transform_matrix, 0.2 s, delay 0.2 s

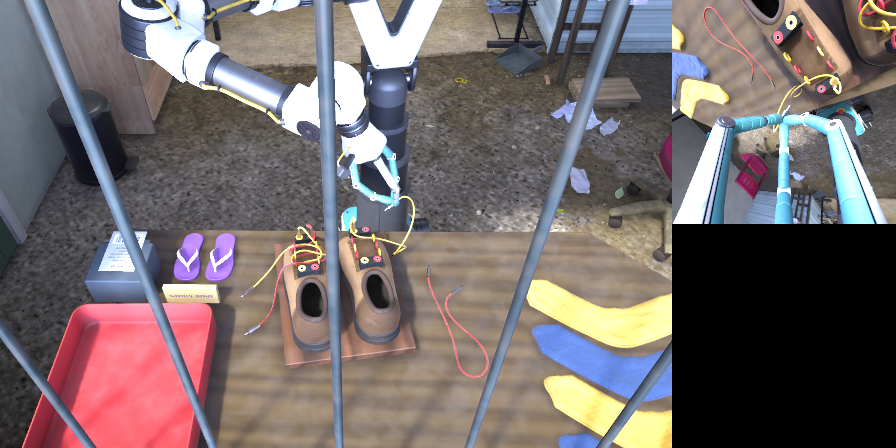R 439 -84 988, 3 38 -92, -93 -34 -17, 1, tips 0 -9 198, 3 3 199, -6 4 198. Base. Camera 1298 -305 1835, -69 8 -72, 14 99 -2
matrix: 0.379 -0.925 0.030 0.439 -0.861 -0.340 0.379 -0.084 -0.341 -0.170 -0.925 0.988; gripper: 0.001; thumb: 0.000 -0.009 0.198; index: 0.003 0.003 0.199; middle: -0.006 0.004 0.198
base: 0.000 0.000 0.000

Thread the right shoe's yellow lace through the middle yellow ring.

matrix: 0.237 -0.969 0.064 0.473 -0.881 -0.187 0.435 -0.137 -0.410 -0.159 -0.898 0.945; gripper: 0.000; thumb: 0.000 -0.004 0.197; index: -0.003 -0.001 0.196; middle: -0.001 0.001 0.195
